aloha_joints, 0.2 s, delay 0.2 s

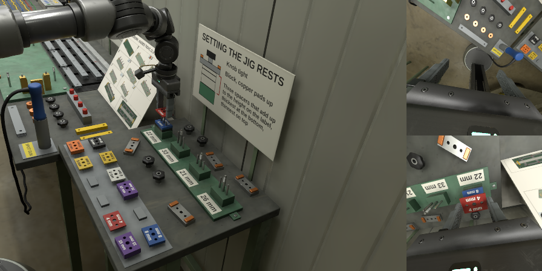R joints 98 21 -126 58 -65 23 -30, 657 -309 109, 0 0 -100, 34 94 0, 55. L joints 127 28 -88 136 -78 36 -157, 352 160 349, 0 0 -100, 0 -100 0, 110. Torso joints 786. Base. Camera -126 -1008 683, 70 48 -53, 61 -79 10
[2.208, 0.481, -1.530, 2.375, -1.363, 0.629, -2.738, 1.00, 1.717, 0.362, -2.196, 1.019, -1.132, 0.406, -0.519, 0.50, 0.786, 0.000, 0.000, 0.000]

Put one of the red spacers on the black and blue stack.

[2.208, 0.482, -1.530, 2.374, -1.364, 0.628, -2.741, 1.00, 1.703, 0.359, -2.197, 1.011, -1.124, 0.401, -0.519, 0.40, 0.786, 0.000, 0.000, 0.000]
